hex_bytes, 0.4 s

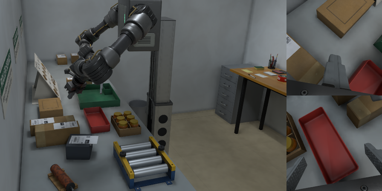R -294 602 1631, 3 80 -60, -100 0 -4, 110. L -394 596 1523, -46 81 36, 62 0 79, 0. Base. Camera 1570, 1 35 94, 100 -4 0

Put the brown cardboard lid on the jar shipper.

761B0E7345BF7ECB01002800800800800800800FFF800800800
